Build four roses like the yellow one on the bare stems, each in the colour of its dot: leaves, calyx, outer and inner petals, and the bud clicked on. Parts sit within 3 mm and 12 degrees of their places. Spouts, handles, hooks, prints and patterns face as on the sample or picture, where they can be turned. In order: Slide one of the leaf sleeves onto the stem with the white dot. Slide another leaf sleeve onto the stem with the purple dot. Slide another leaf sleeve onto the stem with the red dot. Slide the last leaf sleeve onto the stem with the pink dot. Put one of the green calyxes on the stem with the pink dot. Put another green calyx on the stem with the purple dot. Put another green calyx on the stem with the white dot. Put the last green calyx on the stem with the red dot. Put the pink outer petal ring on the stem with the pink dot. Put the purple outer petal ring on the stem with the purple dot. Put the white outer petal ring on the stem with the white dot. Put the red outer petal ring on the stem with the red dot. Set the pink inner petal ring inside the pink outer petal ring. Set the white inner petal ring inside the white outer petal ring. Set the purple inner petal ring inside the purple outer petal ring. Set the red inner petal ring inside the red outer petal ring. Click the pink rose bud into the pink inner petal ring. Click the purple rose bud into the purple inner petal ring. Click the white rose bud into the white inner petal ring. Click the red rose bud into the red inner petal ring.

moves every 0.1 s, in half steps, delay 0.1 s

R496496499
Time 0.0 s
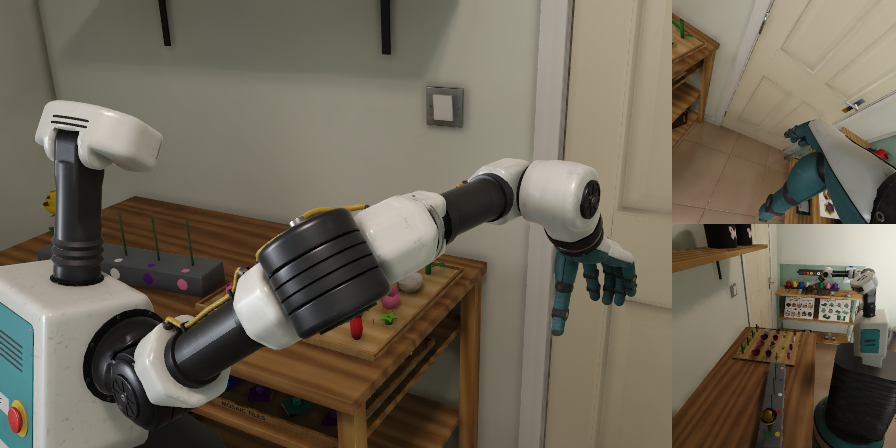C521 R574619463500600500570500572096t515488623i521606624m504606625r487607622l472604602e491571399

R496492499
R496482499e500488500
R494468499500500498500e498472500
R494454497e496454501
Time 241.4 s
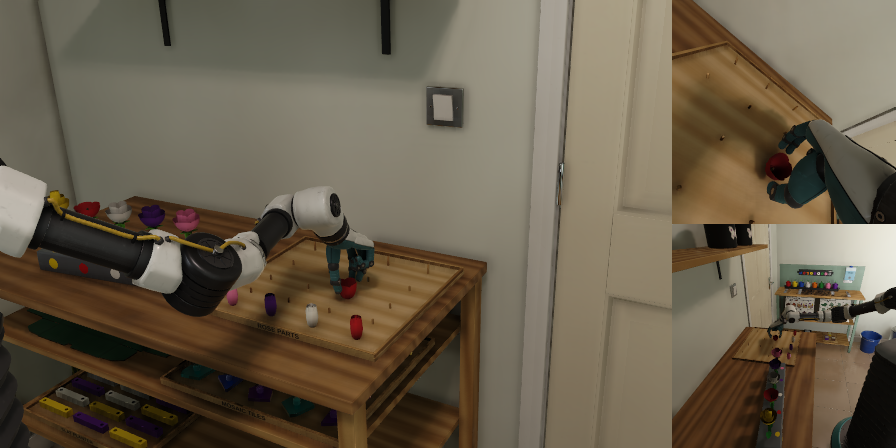C521 R496662581501600500554500584050t515514624i523579625m506579625r490540566l479539560e442612490

Ri500495500m500495500
Rt500504500i500495500m500495500
Ri500495500m500495500
Rt500503500i500495500m500495500
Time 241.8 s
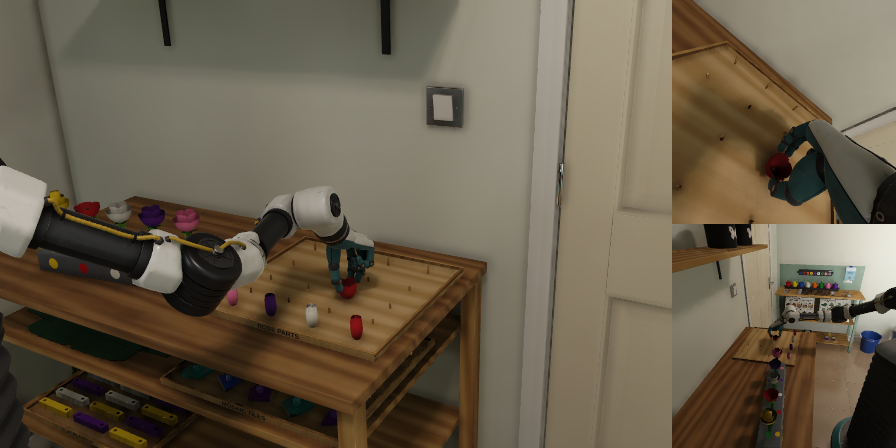C521 R497662581501600500554500584039t515519624i523573626m506573625r490540566l479539560e442612490

Rt500504500i500494500m500495500
Rt500499500i500494500m500499500
Rt500502499i500499499m500498499
Rt500506499i500499499m500498499r500501498l500500498
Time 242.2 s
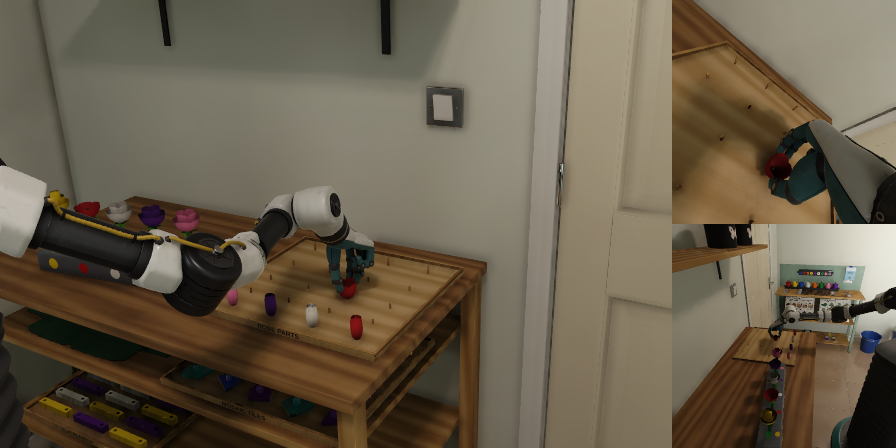C521 R497662581501600500554500584034t515520625i524568626m506569626r490540566l479539560e442612490

R496488497t500506499r500500497l500500497
R496474497t500506500i500498500
R494454499r500500497l500500498
R490436500l500501498
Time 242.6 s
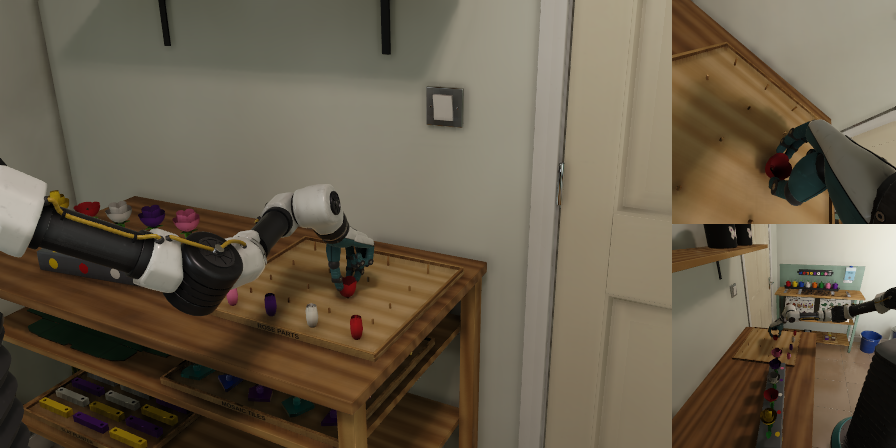C521 R497660581501600500554500584034t515520624i524569625m506569625r490540563l479539557e443611490

R473430506m500497499
R449432516
R425442526500498500500r500501499
R410444532
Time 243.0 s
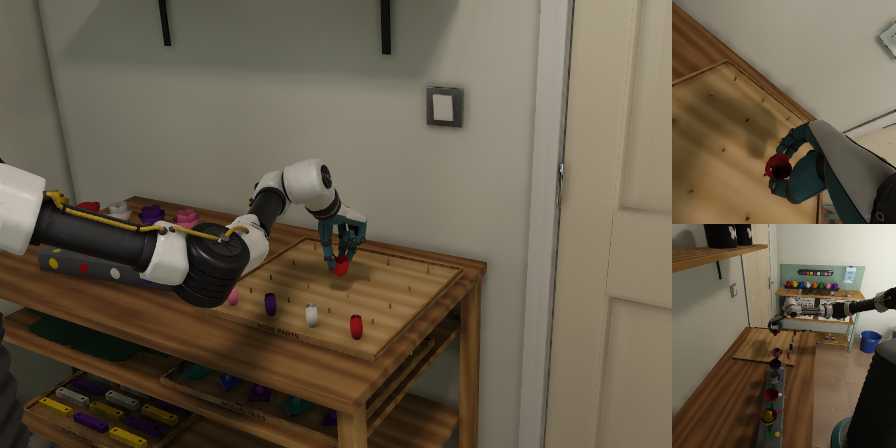C521 R492648583501600500554500584034t515521625i524569626m506569625r490540561l479540555e446607488

R403446535500498502500i499497499l500500499
R401444534500496502500
R401446534r499500499
R403446535500496500500t501506499
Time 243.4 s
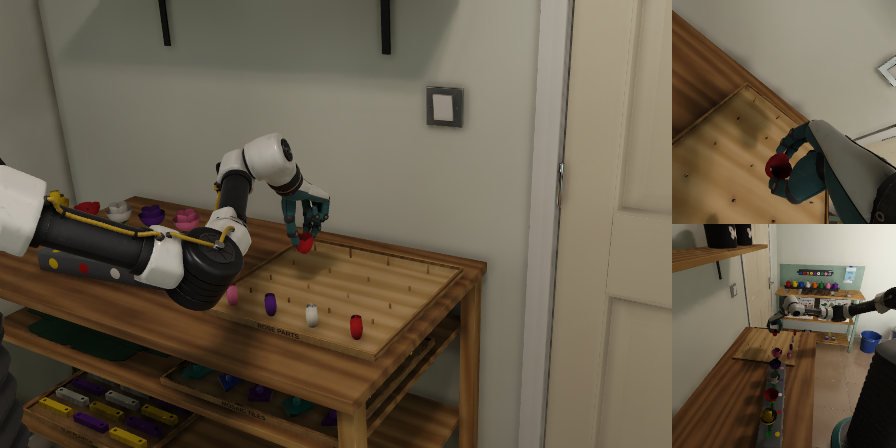C521 R473637589500600500553500585033t515520625i524568625m506569625r490541561l478540555e442611493

R401446534
R401446534500496500500
R403446535
R403444535500496500500
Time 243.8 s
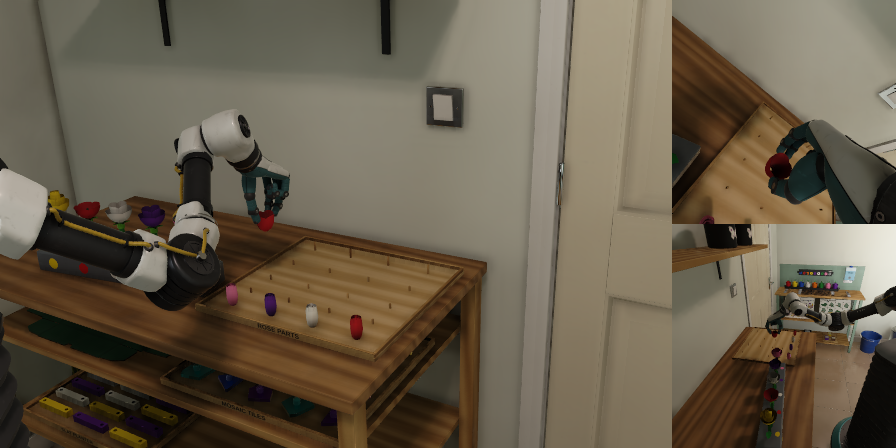C521 R454627596501600500551500586033t516521625i524568625m506569625r490541560l478540554e430618505

R401448534500496500500
R399454534500496500500
R397464536500496500500
R395478535500496500500
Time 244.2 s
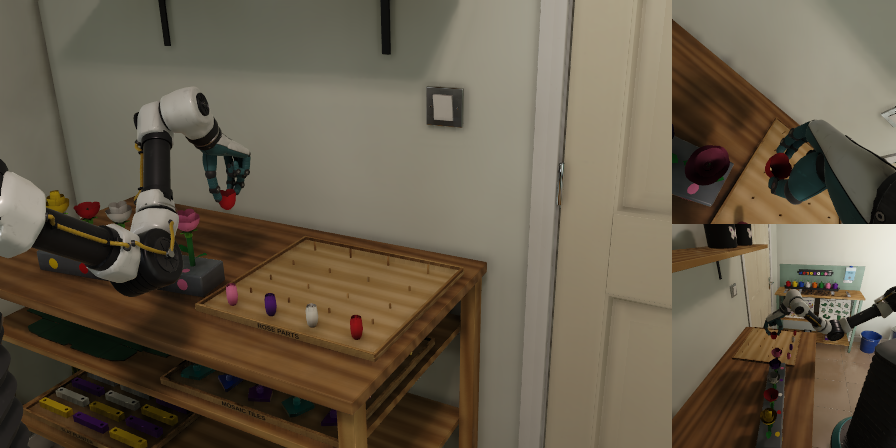C521 R434617604500600500549500587033t516521625i524569625m506569625r490541560l478540554e411619521

R393490537500496500500
R393496537500496500500
R393496537500496500500
R391498537500496500500
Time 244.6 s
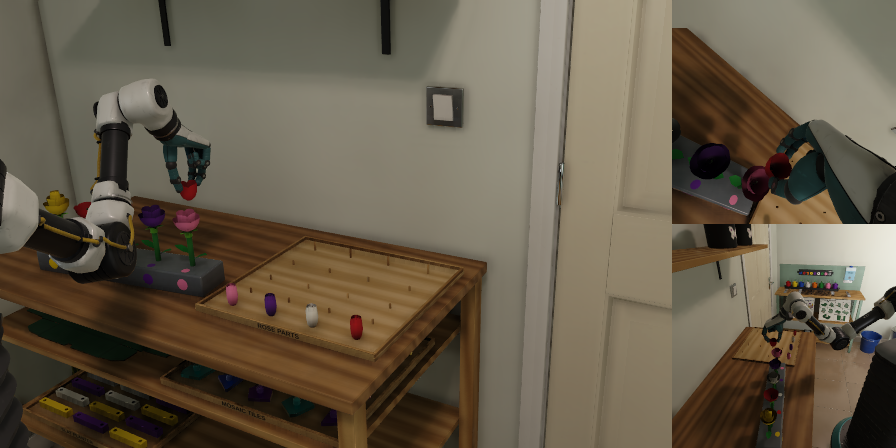C521 R413615612500600500546500589033t516521625i524569625m506569625r490541560l478540554e390618530

R390498539
R393496537500496500500
R393496537
R393498537
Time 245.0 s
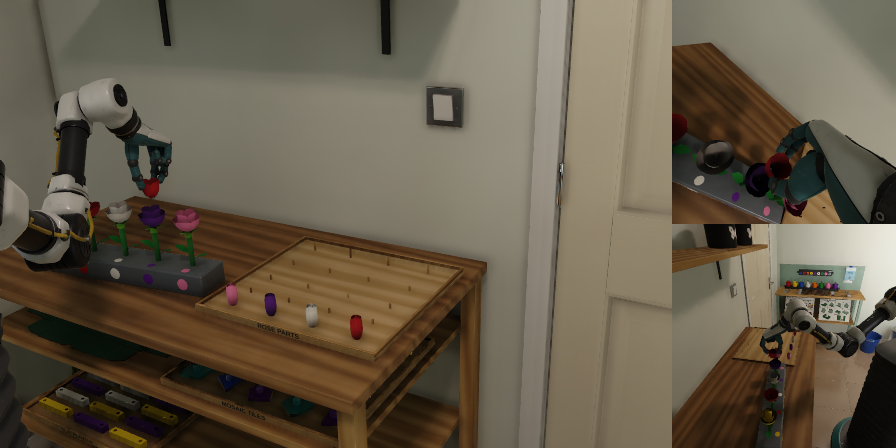C521 R391615620500600500544500590033t516521625i524569625m506569625r490541560l478540554e371614535

R391498537502498500500t499505499i500498500
R391496537502496500500
R395496535
R405498533
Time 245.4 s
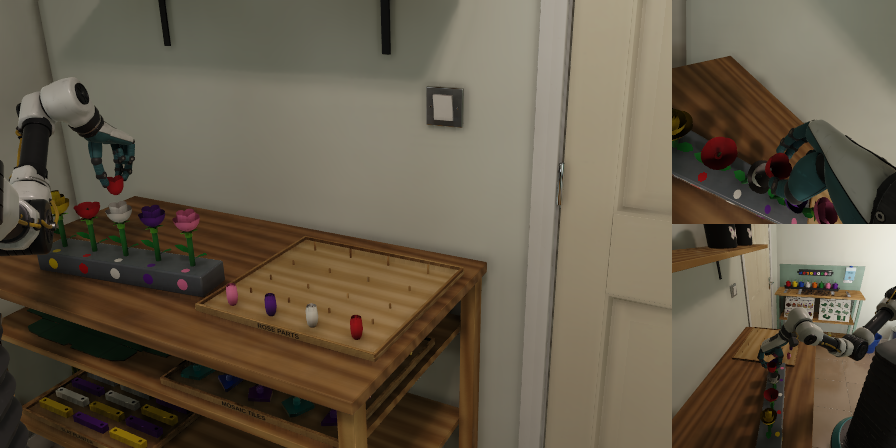C521 R369615628500600500542500591033t515521624i524569626m506569625r490541560l478540554e357607536

R421510525500498500500
R442522517
R466528509
R485524504502500500500
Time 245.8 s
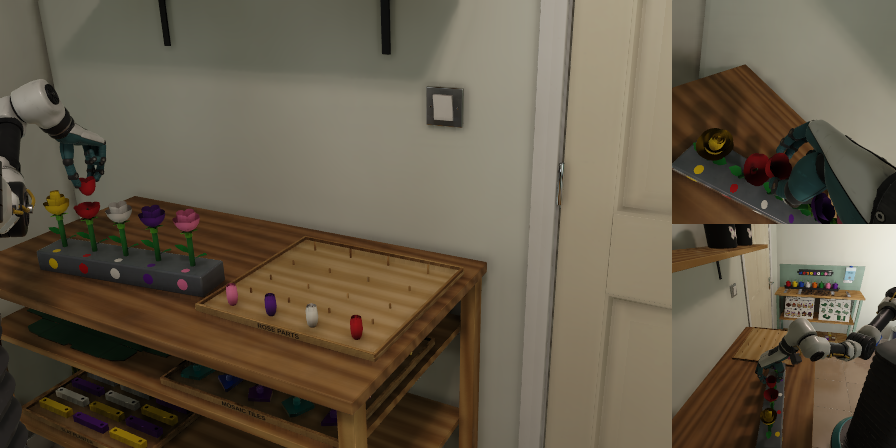C521 R353617633501600499541500591033t515521624i524569626m506569625r490541560l478540554e349600537

R494516501
hold
hold
hold
